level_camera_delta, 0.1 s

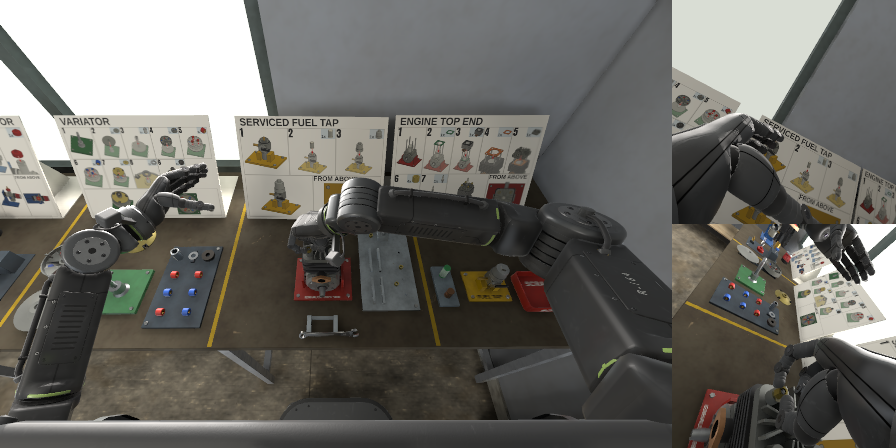R -56 493 303, 0 100 0, -91 0 42, 0, tips 8 32 90, 22 45 92, 5 36 60, -8 33 54, -18 33 48. L -255 377 376, 90 22 38, 35 17 -92, 81, tips 13 10 103, 18 -89 104, 3 -89 105, -11 -90 102, -24 -88 86. Base. Head 0 53. Camera 676, 0 80 60, 100 0 0

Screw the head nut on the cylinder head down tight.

R500501500t507505497i496494496m500500500r500500499l500500500 L500500500500500500500 B500500500
